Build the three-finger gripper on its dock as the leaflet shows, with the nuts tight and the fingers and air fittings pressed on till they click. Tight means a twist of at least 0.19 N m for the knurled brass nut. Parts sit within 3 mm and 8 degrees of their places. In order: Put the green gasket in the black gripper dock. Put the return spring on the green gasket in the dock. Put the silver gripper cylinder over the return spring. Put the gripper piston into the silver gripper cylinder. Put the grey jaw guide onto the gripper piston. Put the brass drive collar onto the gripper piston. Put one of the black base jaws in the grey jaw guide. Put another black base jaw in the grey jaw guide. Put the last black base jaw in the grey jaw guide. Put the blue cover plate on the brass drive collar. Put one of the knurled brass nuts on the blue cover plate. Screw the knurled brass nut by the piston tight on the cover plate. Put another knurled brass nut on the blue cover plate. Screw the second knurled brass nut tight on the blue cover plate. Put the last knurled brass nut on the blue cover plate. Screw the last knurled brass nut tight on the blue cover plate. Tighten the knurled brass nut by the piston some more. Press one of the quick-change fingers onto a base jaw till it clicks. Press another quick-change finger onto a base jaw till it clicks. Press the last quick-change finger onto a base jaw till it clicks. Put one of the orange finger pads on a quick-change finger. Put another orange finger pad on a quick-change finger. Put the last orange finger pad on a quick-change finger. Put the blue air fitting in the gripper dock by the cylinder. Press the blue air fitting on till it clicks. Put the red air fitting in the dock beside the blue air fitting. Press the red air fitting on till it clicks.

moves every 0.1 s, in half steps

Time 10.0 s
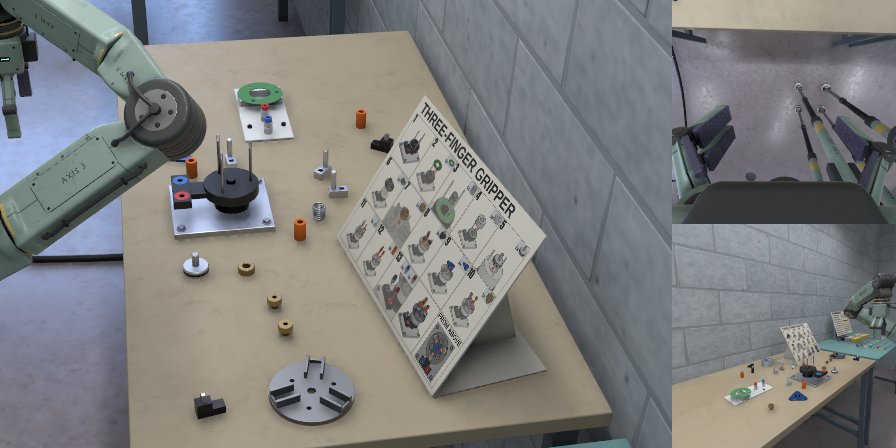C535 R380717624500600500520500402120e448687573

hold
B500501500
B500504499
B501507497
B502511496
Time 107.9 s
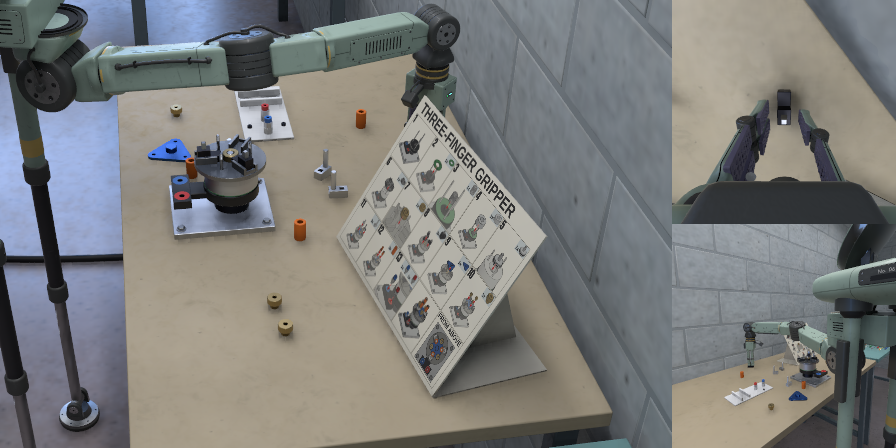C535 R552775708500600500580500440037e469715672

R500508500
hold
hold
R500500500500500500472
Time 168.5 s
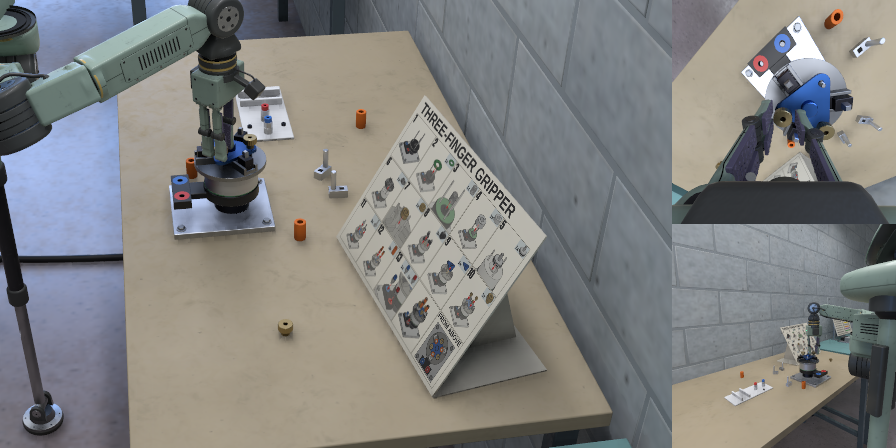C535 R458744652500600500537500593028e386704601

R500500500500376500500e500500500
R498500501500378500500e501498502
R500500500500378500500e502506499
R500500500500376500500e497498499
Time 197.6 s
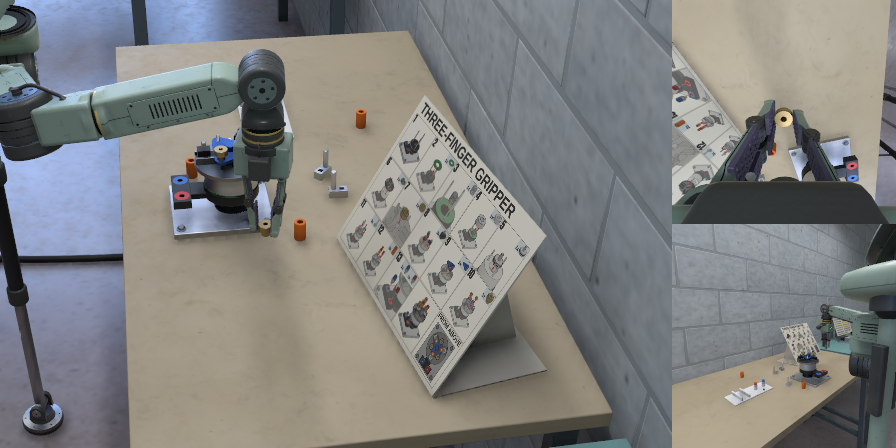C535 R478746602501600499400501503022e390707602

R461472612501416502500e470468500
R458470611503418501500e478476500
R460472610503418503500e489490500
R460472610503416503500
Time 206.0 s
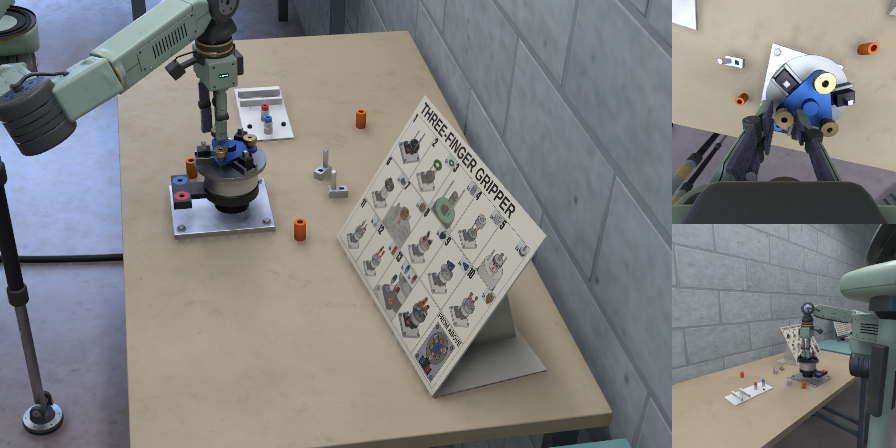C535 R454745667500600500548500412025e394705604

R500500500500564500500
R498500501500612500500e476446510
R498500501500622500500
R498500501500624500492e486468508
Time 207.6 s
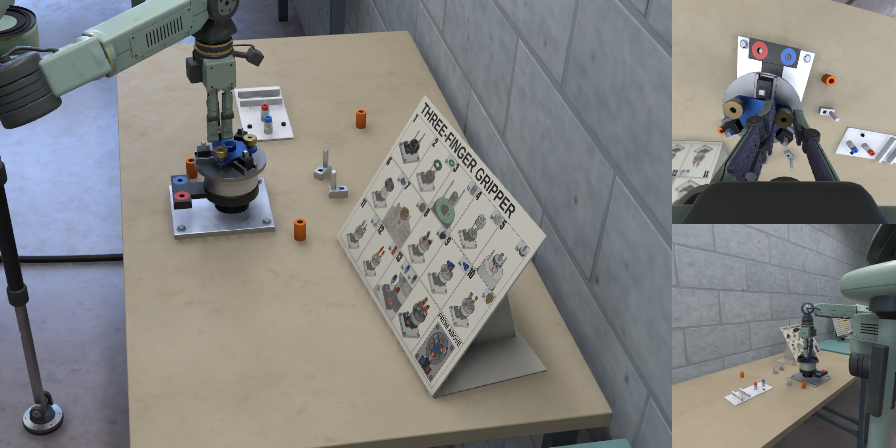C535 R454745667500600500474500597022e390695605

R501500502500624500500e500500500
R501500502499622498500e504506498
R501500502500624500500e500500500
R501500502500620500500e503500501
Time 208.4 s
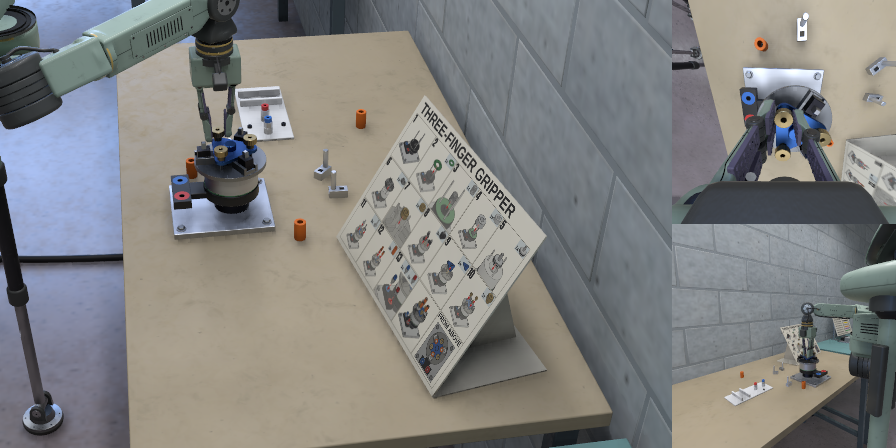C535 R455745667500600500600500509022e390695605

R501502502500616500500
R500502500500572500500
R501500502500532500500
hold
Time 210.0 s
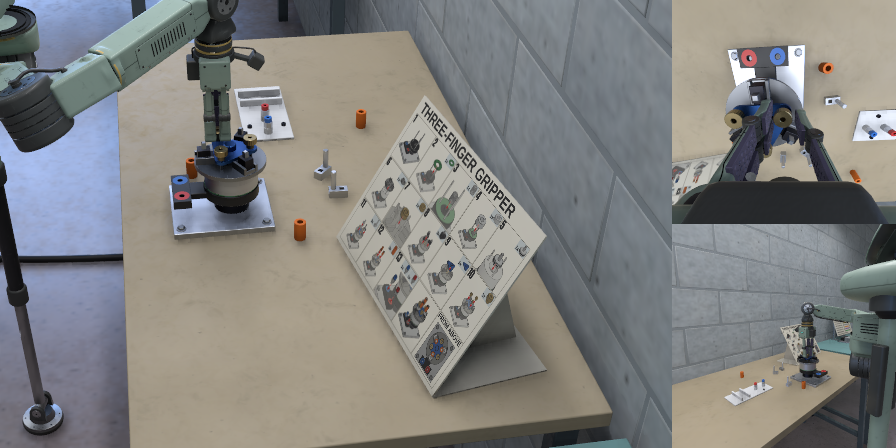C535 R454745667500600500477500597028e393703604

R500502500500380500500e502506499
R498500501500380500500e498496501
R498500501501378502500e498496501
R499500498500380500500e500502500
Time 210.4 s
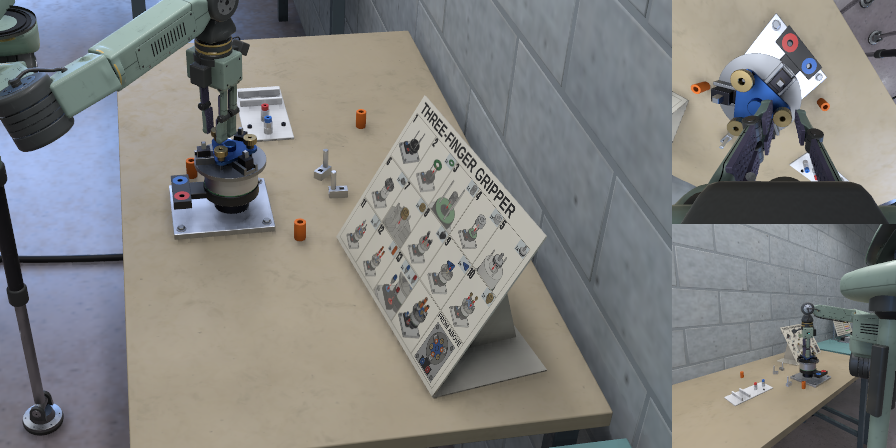C535 R454745668500600500411500546028e393703604

R499500498500376500500e497498499
R500500500500378500500e500500500
R500502500500376500500e499494503
R500502500500380500500e498498501
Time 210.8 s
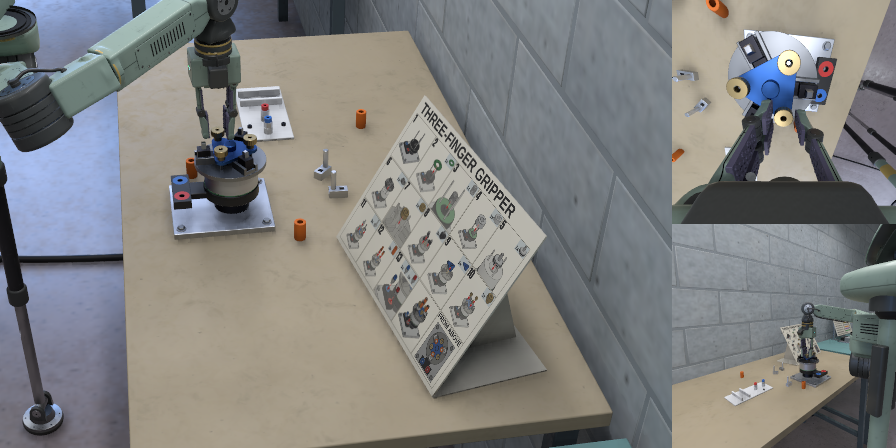C535 R454745667500600500407500463028e393703604

R502500499500378500500e500500500
R500500500500376500500e504506500
R502500499500376500500e504506500
R500500500500376500500e498496501
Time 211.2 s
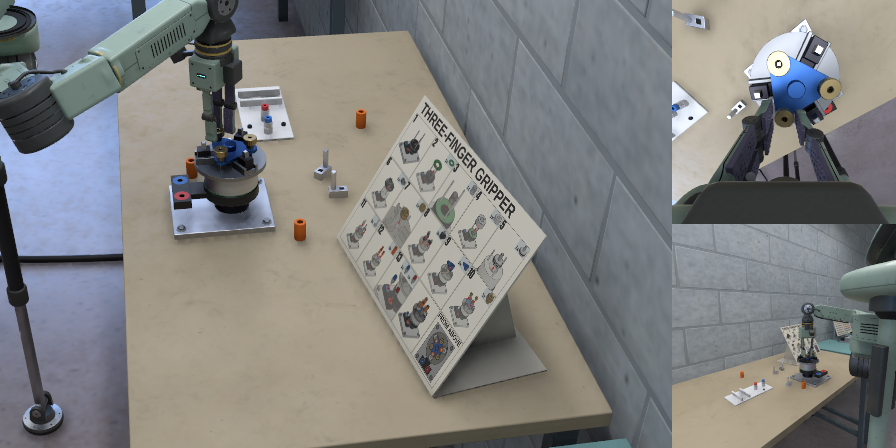C535 R454745667500600500469500405028e393704604

R500500500500378500500e505504502
R500500500500380500500e510520498
R502500499500394500487e504506500
R500500500500476500500
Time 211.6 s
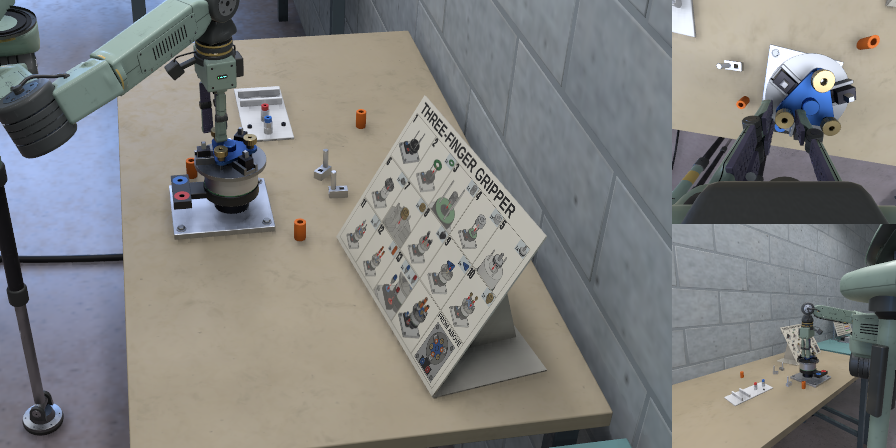C535 R455745667500600500542500409026e394706603

R498500501498562501500e480450509
R498500501500612500500
R498500501500626500500
R498500501500626500492e487474505
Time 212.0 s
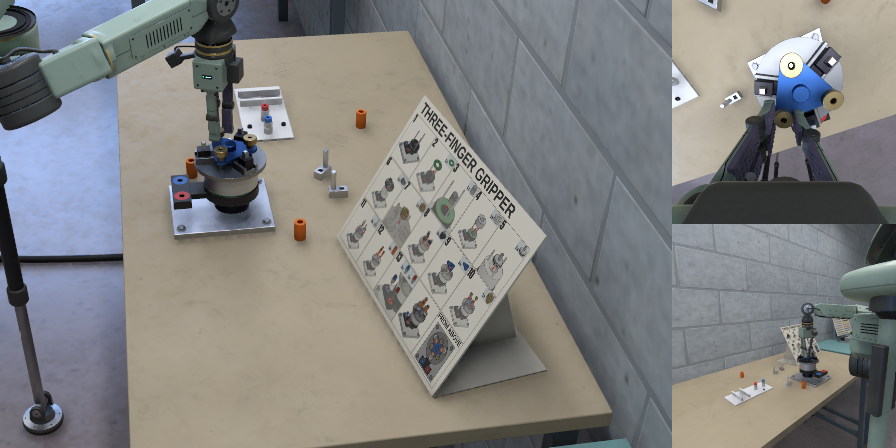C535 R455745667500600500468500405022e390695605

R498500501500624500500e502504499
R499500503500626500500e499502498
R499500503500626500500e500500500
R499500503500626500500e504506498
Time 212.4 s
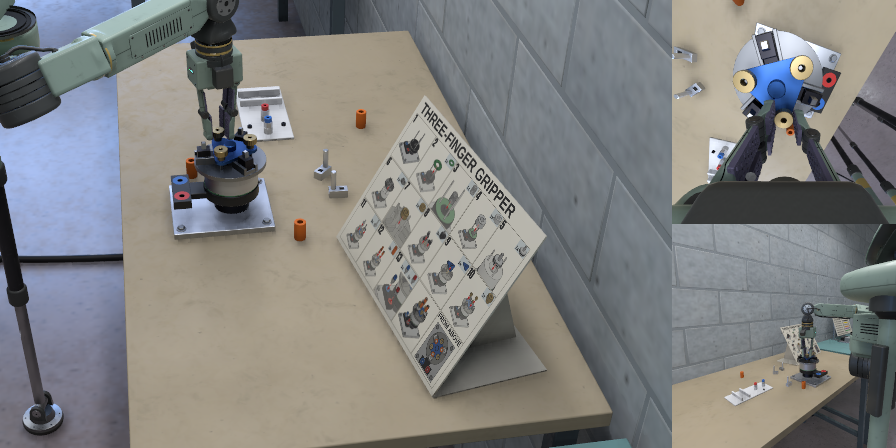C535 R454745667500600499407500464022e389695606

R499500503500626500500e500500500
R499500503500626500500e500500500
R499502498503626501500e501506497
R497502499502626499500e497500499
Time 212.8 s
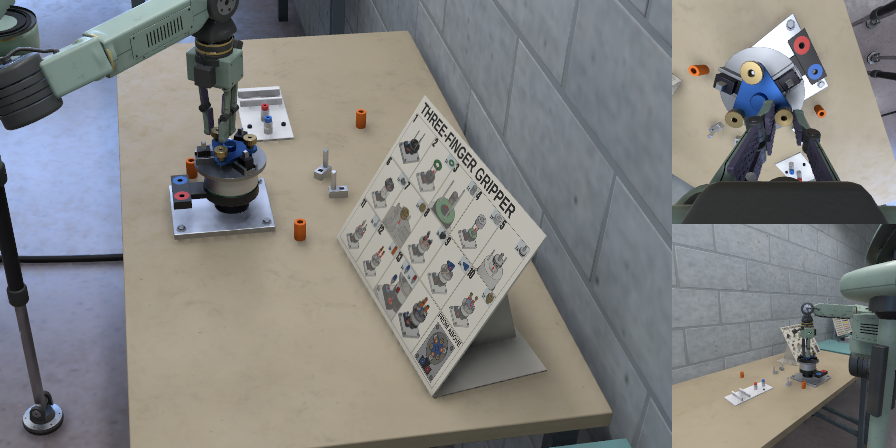C535 R455745668500600500413500549022e390695605

R497502499500626500500e499502498
R496502500501626502500e500494504
R496502502501622502500e501498502
R496502502501622502500e504506498
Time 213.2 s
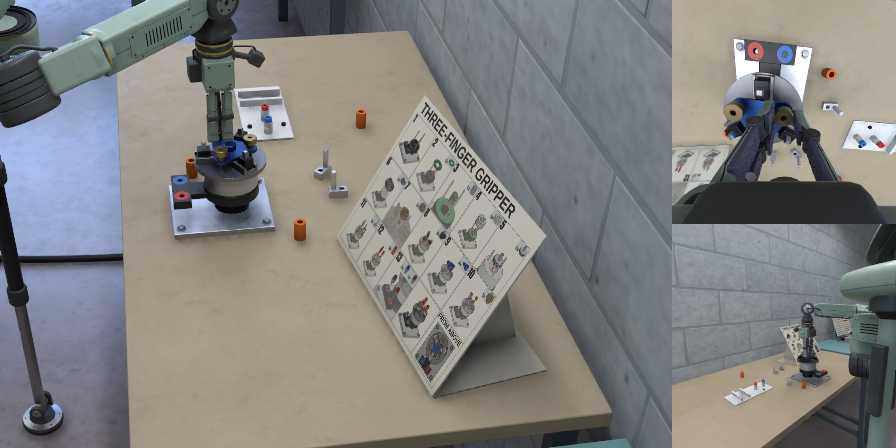C535 R455745667501600500483500599022e389695606

R496502502501624502500e500500500
R496502502501624502500e499502498
R495502504501624502500e503508497
R495502504503622501500e502502499
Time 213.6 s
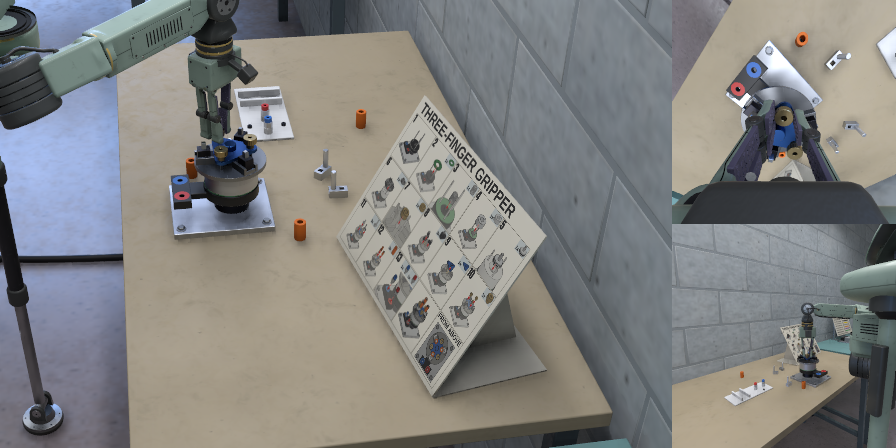C535 R455745667501600499565500576022e390695605

R497502503503622501500e502502499
R498502505503626501500e502504499
R498502505502626499500e500504500
R498502505502624499500
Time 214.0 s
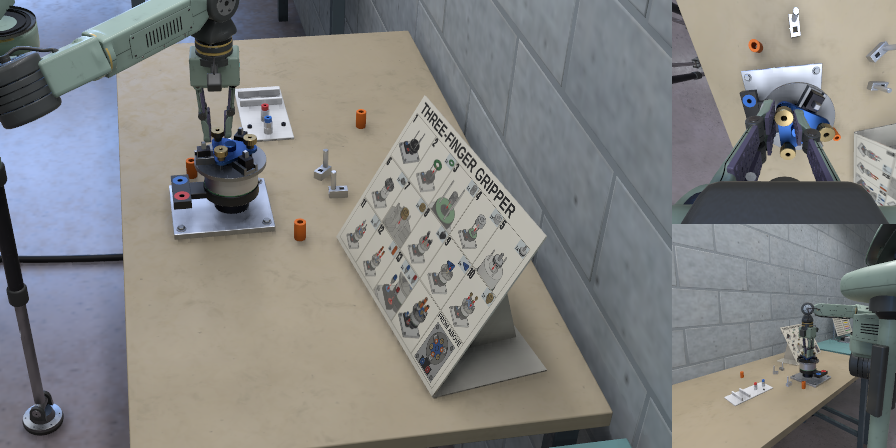C535 R454745667500600499600500499022e390695606

R500502504502606499510
R501502506502528499506e496492502
R500500504502438499500
R500500500501388502500
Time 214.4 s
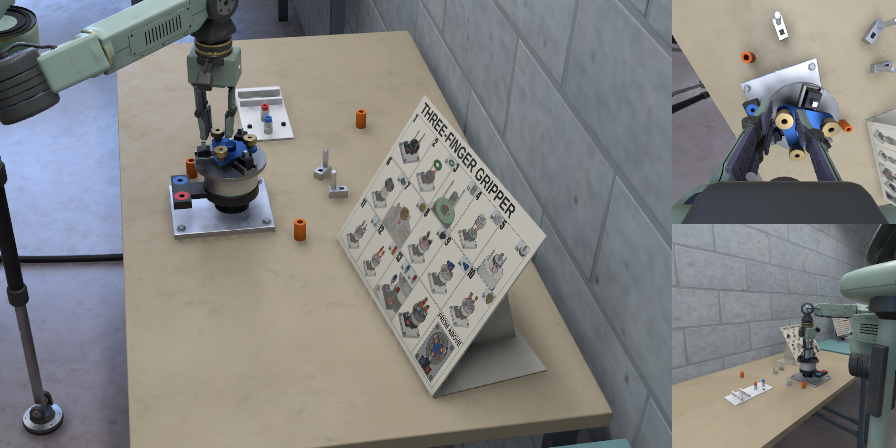C535 R454745668500600500600500497029e389694606

R499500498500378500500
R501500502500376500500e530560489
R500502500500374500500e517534495
R500502500500374500500e508514499
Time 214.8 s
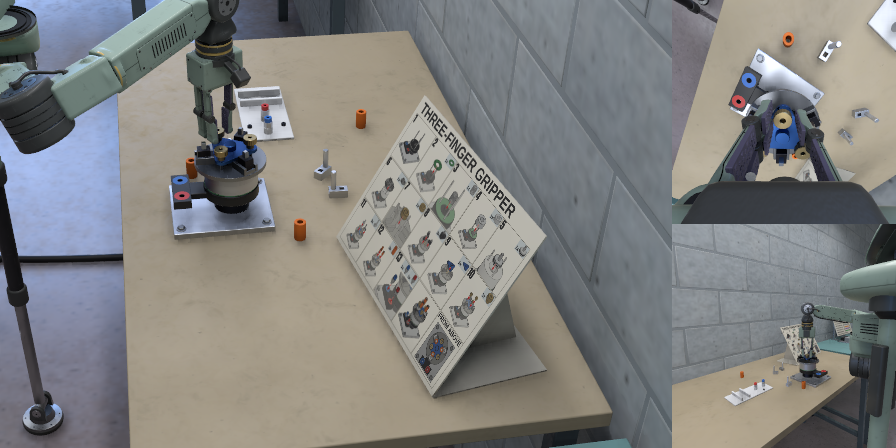C535 R454745668500600500566500575029e394704604

R500500500498376501500e498494501
R500500500500376500500e501496502
R500500500500374500500e500500500
R507500501501374497500e498496501
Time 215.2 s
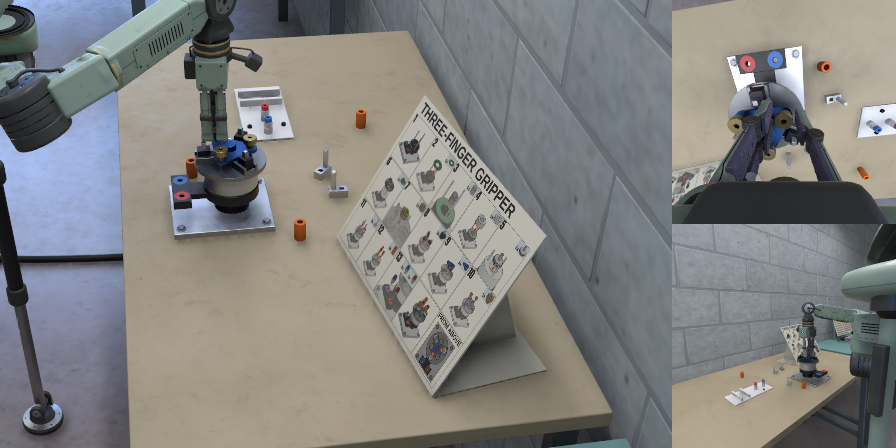C535 R454745667500600500484500599029e393703604

R507506501500376500500e505504502
R500502500500376500500e498498501
R498500501500376500500e499502498
R500498500500374500500e497498499
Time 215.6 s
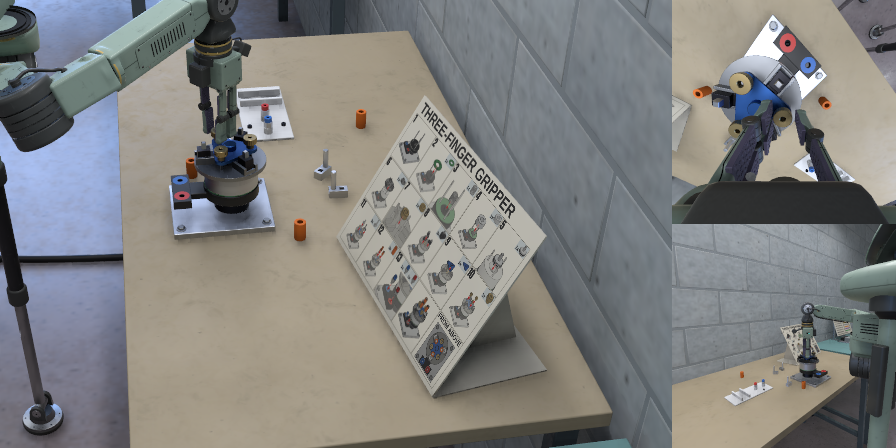C535 R454745668500600500414500551029e393703604

R500500500501374502500e497498499
R499500498501376502500e499504498
R500502500500374500500e498498501
R501502502500376500500e502504499
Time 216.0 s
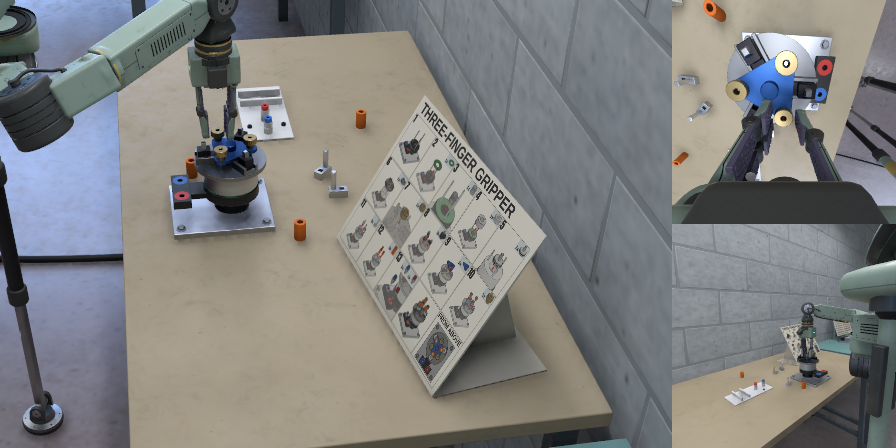C535 R454745667500600500406500466029e393703604

R500502500500374500500e500500500
R500500500500376500500e500500500
R499500498500376500500e500500500
R500500500500376500500e498496501
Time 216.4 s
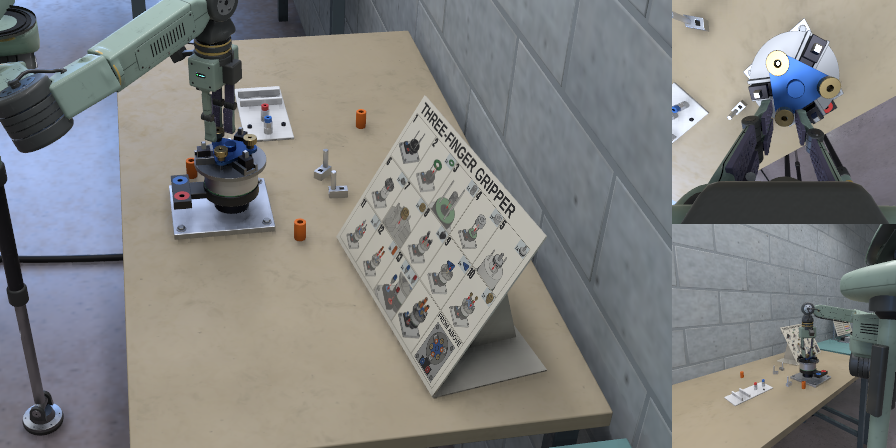C535 R454745667500600500466500406029e393704604

R502500499500376500500e505504502
R502500499500374500500
R500500500500382500500e508516499
R500502500500424500500e496492502
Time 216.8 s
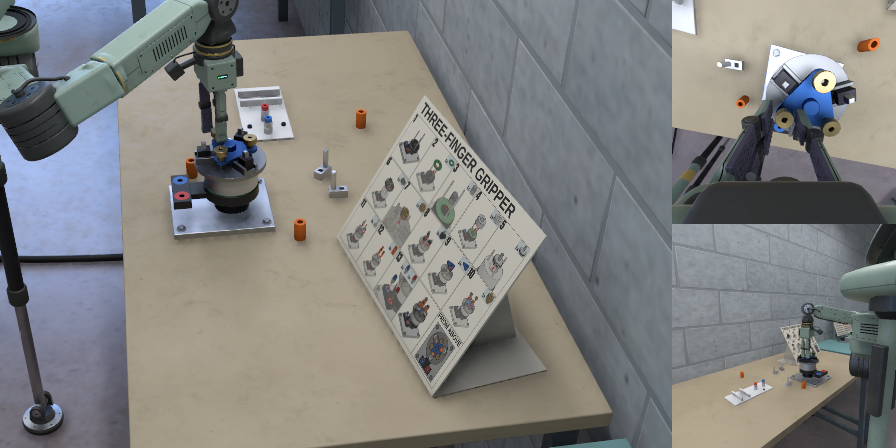C535 R454745667500600500547500412029e395707603

R500500500498470501500
hold
hold
hold
hold
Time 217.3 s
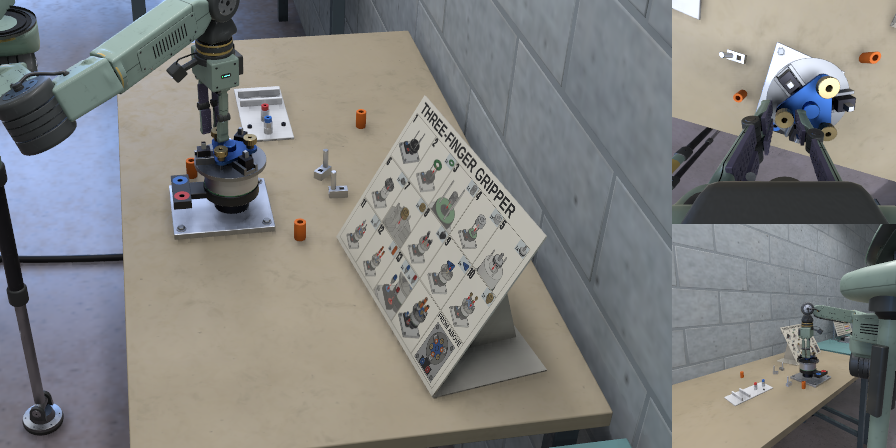C535 R454745667500600500552500415029e394705604

R500500500500548500487
R500500500500596500500
R499500498500620500500e472444510
R498500501502622499500e479462507
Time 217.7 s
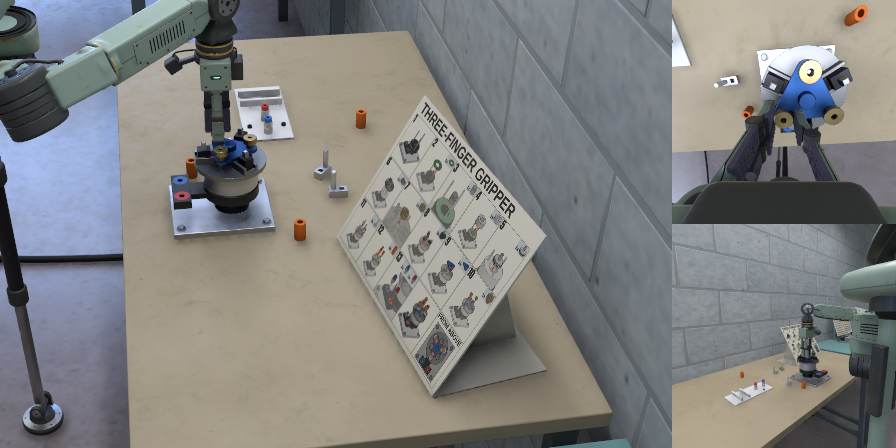C535 R455745667500600500500500400023e391698605

R496498502500622500500e489478505
R497498503500622500500e497498499
R497498503500624500492e496492502
R497498503500624500500e500498500
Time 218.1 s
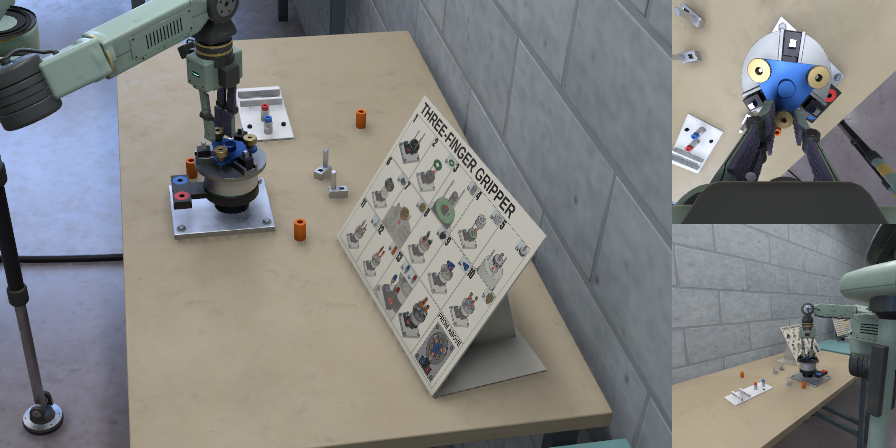C535 R454745667500600500424500435022e389695605

R499498503500622500500e503508497
R499498503502622499500e500502500
R499498503500622500500e499502498
R498498496500628500500e496494502
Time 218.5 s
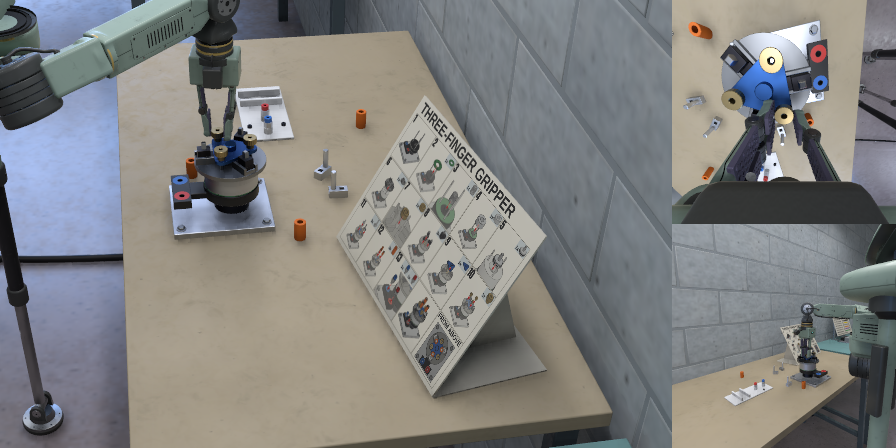C535 R455745669500600501401500514023e390696606

R496502491498626501500e494494501
R494502492499628503500e502504499
R491502495497624503500e500498500
R490502496500622504500e501498502
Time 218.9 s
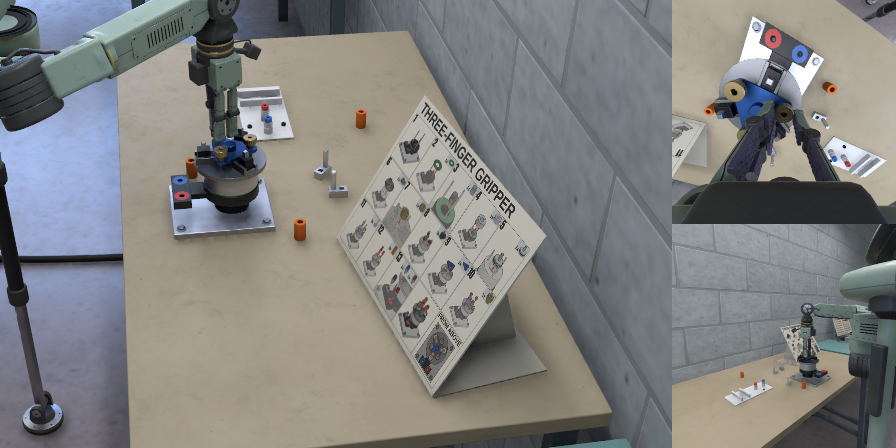C535 R456745668502600500449501586022e390695605

R488502497500620504500e498498501
R488502498500620504500e501498502
R487502501500622504500e504504500
R488502503502624506500e502502499
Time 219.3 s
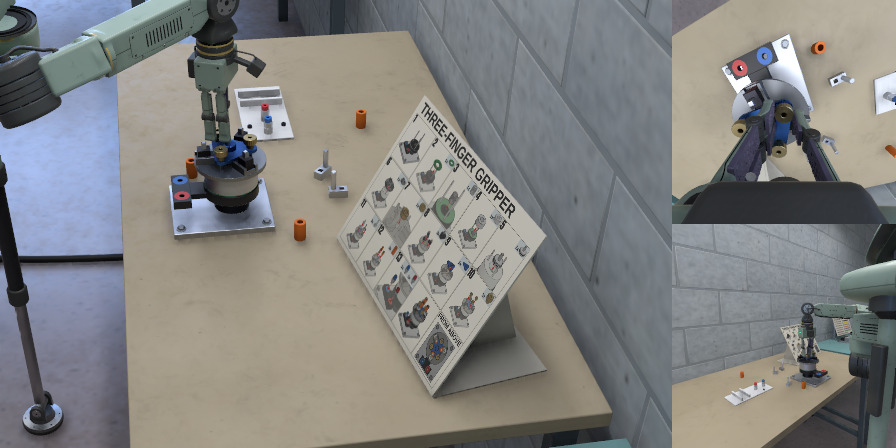C535 R456745667502600499532500595022e389695605

R489502505504622505500e503502501
R490502507503624503500e503502501
R491502510503622503500e503502501
R494502511503620501500e504506498
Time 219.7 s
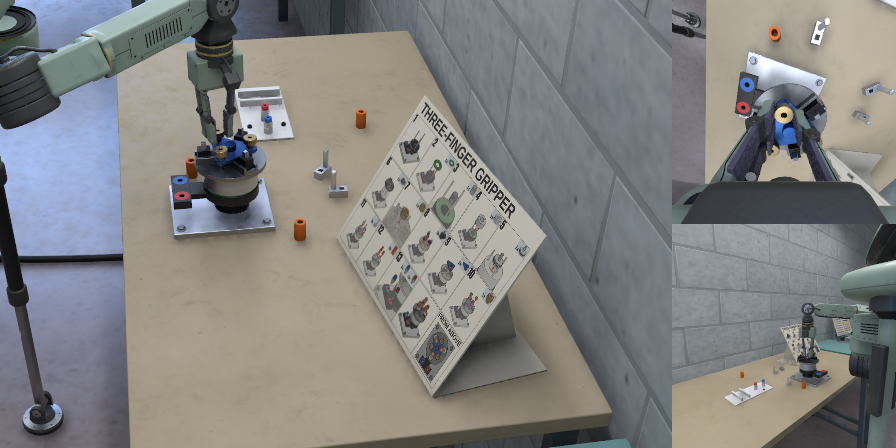C535 R455745666501600499593500537022e389695605

R494500511503624501500e497488503
R497500512504608500510e491474508
R499500513504524500506
R502500510503434501500
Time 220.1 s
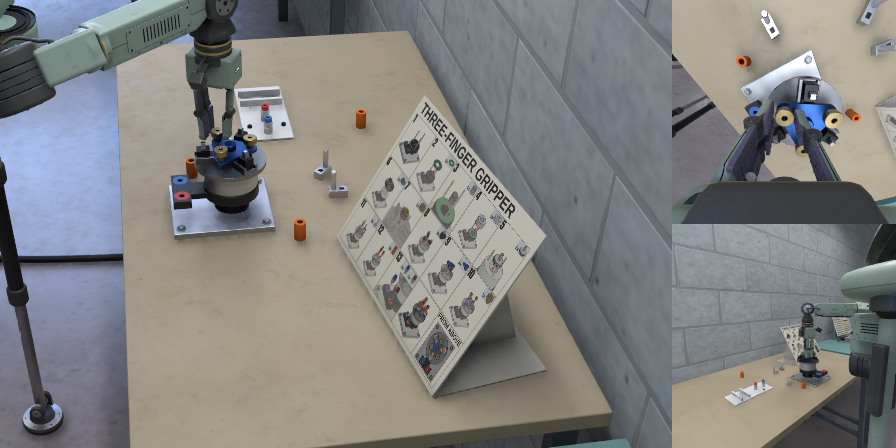C535 R454745668500600499597500477028e388692607

R503502501501386502500
R502502499500376500500
R500500500502374499500
R498500501500376500500e510530493
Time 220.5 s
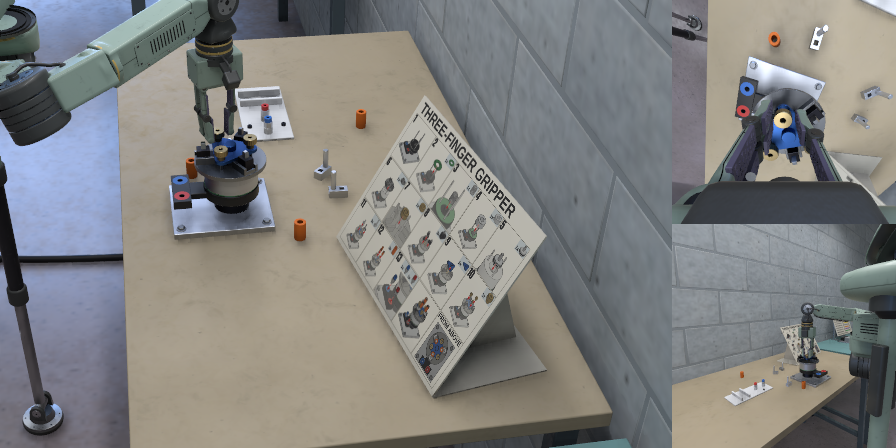C535 R454745668500600500583500556029e393702604

R500500500500376500500e504508500
R500500500498376501500e503500501
R500500500500376500500e498496501
R500500500500376500500e500500500
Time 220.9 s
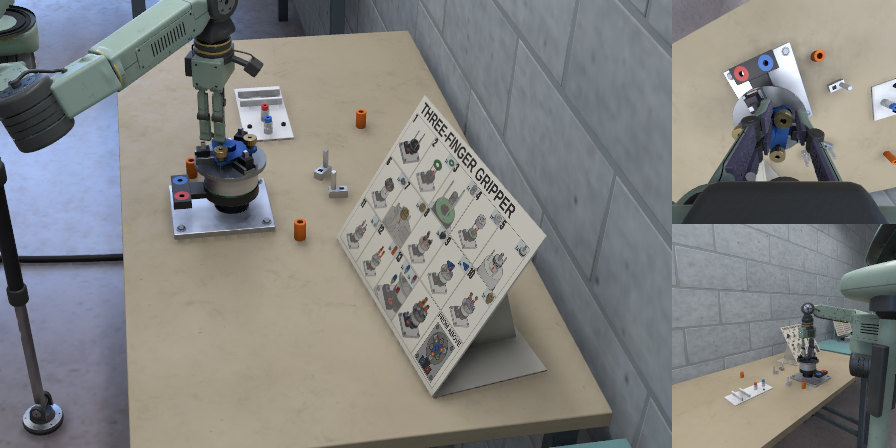C535 R454745668500600500509500600029e393703604

R502504499500376500500e498498501
R501502502500376500500e502504499
R500500500500378500500e500500500
R500500500500378500500e498496501
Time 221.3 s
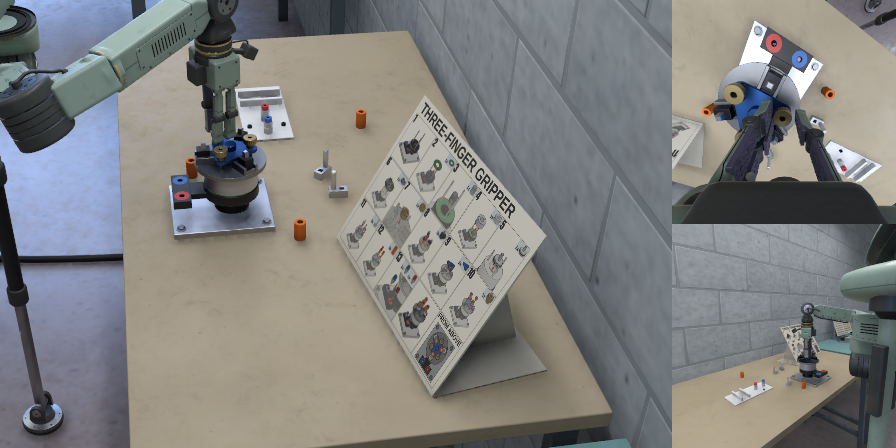C535 R454745668500600500429500570029e394704604

R499500498500378500500e500502500
R499500498500374500500e498496501
R500502500501374502500e502504499
R500502500501376502500e500500500
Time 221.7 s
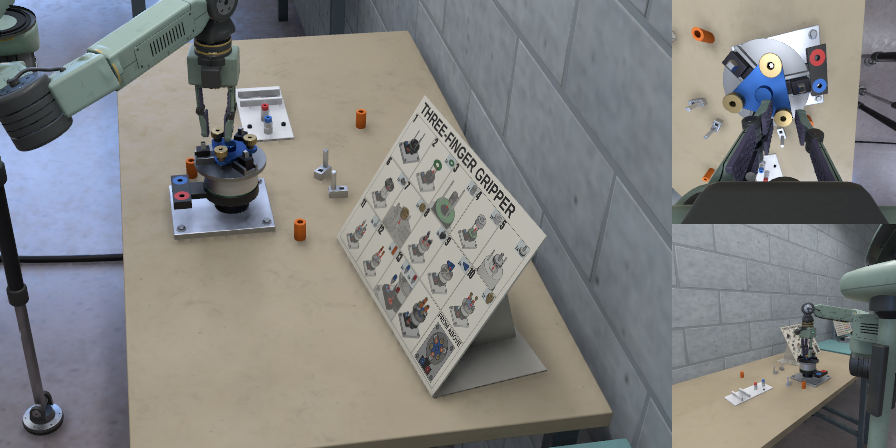C535 R454745667500600500400500492028e393703604

R501502502500374500500e500500500
R500502500500376500500e500500500
R500500500500374500500e498496501
R500500500500374500500e502506499
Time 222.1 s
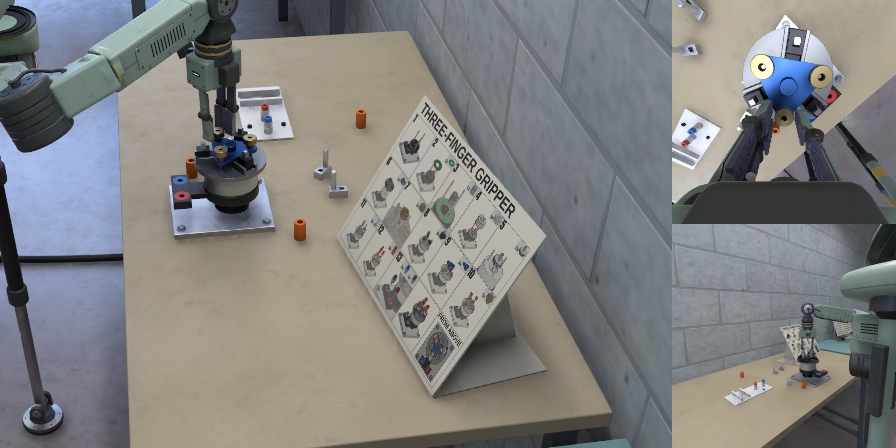C535 R454745667500600500444500417029e393703604

R502500499500376500500e500498500
R500500500500374500500e506512499
R500500500500376500500
R500500500500390500487e509514501
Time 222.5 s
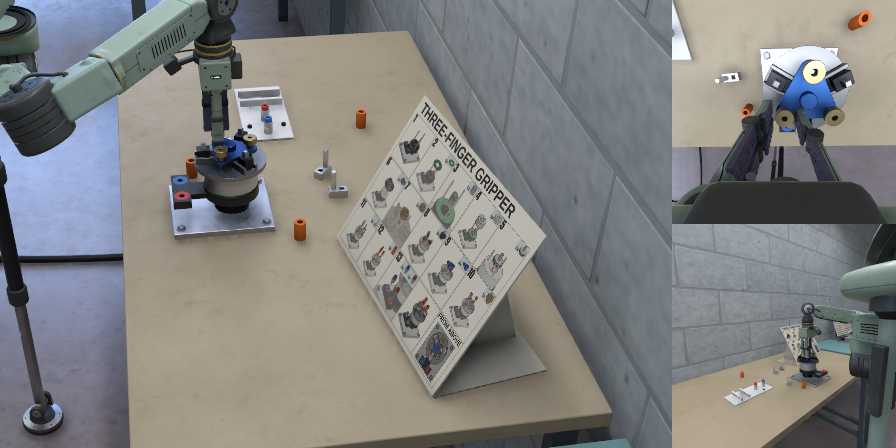C535 R454745667500600500528500404029e394707603

R502500499500472500500e489470505
R500500500498562501500
R498500501500610500500
R498500501500620500500
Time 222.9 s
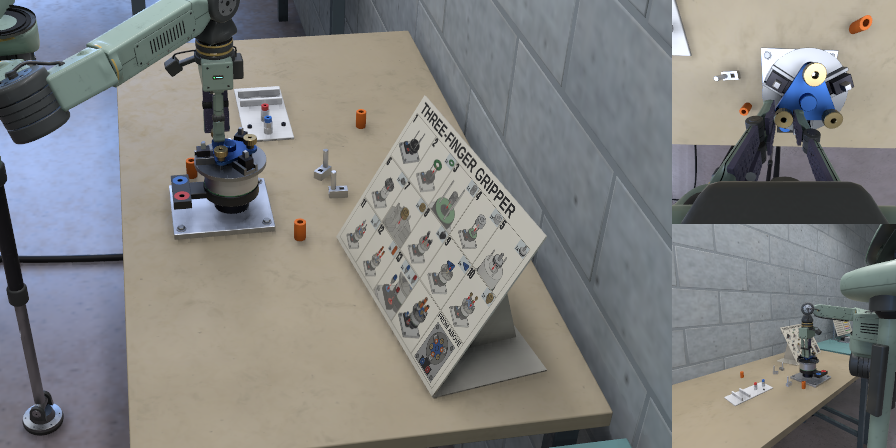C535 R455745667500600500511500401022e392699604

R496500502500626500500e483468507
R496500502500626500492e494492502
R497500503502622499500e498498501
R497500503502622499500e503502501
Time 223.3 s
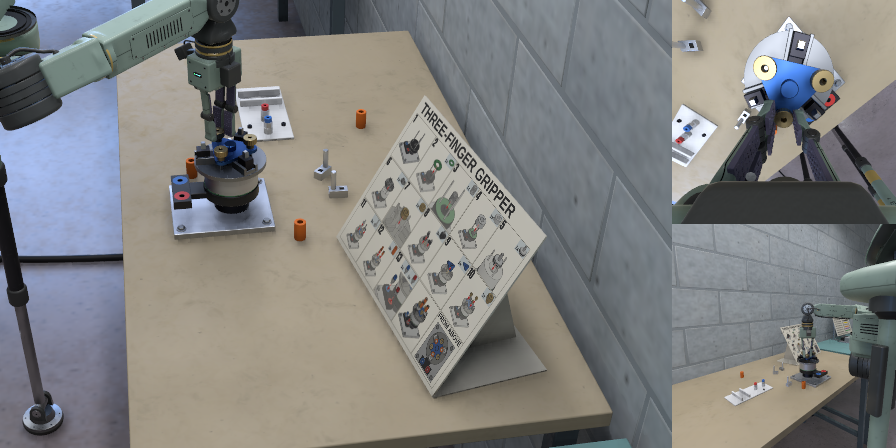C535 R454745667500600499431500427022e390695605

R497500503500626500500e498494501
R499498503502624499500e500502500
R499498503502624499500e504508498
R498500501500626500500e500500500
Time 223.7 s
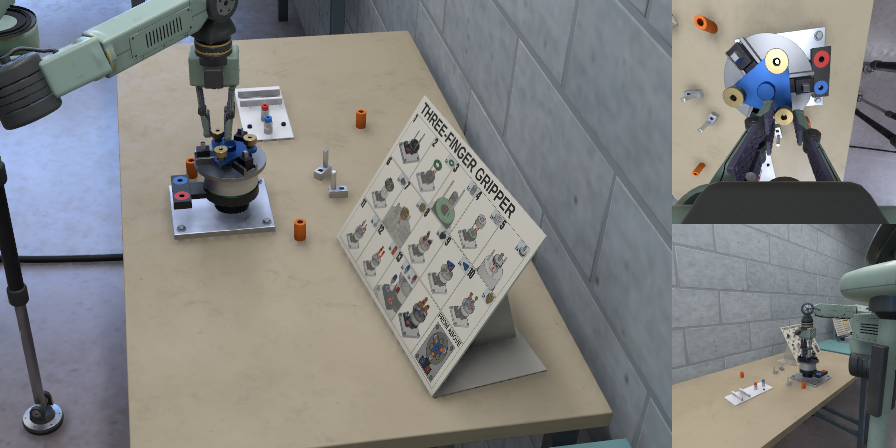C535 R454745668501600500400501504023e390696605

R498502494501628502500e498498501
R496502495501626502500e496496500
R494502496501624502500e497500499
R492502497499624503500e502506499
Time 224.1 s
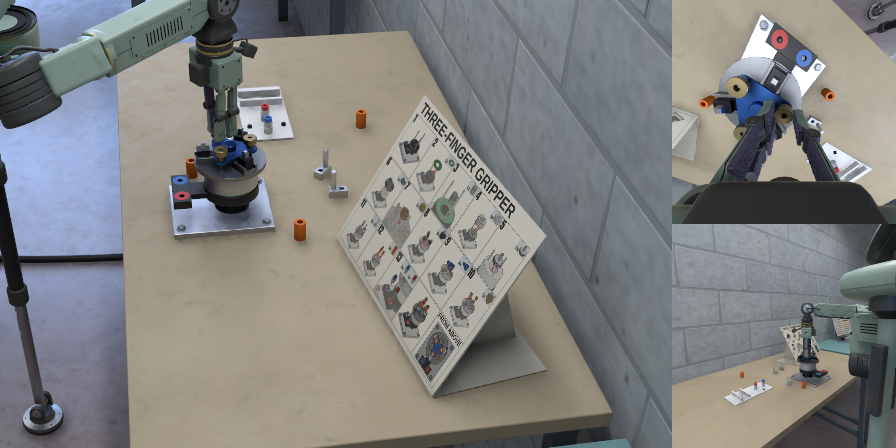C535 R455745668501600501439500579022e390695605

R493502499499624503500e500500500
R491502499499622503500e500500500
R492502501501622502500e500498500
R493502503502624504500e501498502
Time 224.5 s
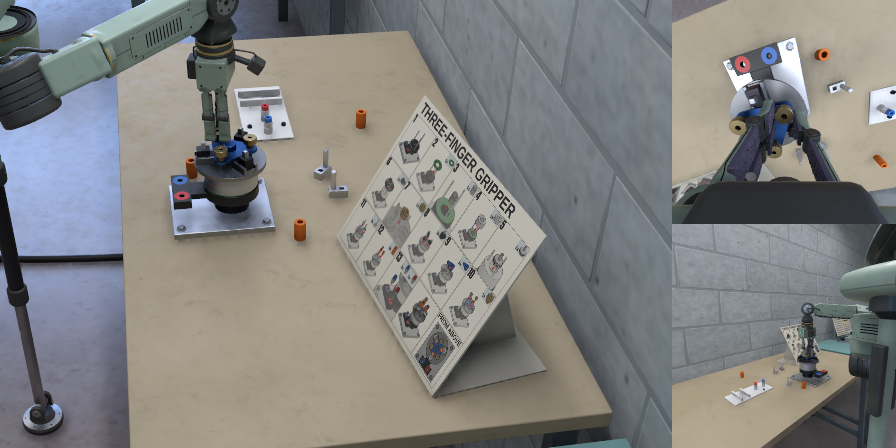C535 R455745667502600499521500598022e389695605

R493502503502624504500e504506498
R493502505502624504500e504504500
R494502507503624501500e502502499
R494502507503622501500e500500500
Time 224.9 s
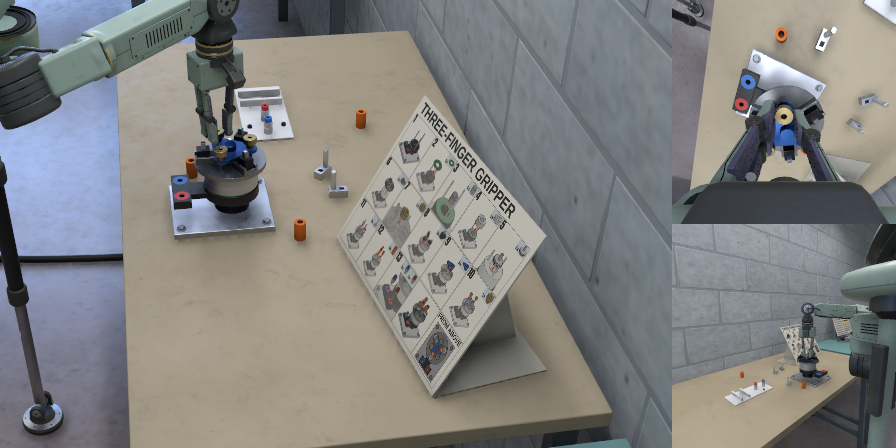C535 R455745666501600499588500547023e389695605

R497500508503620501500e499494503
R499500507503616501500
R500500504503576501500
R499500503502534499500e494492502
